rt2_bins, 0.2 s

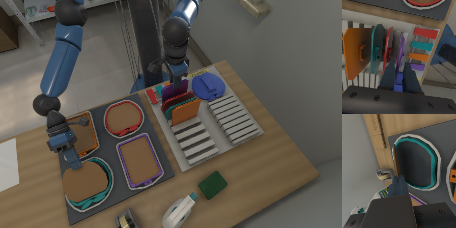R 659 -415 104, 78 11 -62, -61 -9 -79, 1. L 475 -1 187, 0 0 -100, -99 -14 0, 20. Base. Camera 901 -142 741, -47 14 -87, 29 96 0

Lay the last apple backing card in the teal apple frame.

0 128 128 125 128 128 128 173 128 128 123 128 130 128 255 128 128 128
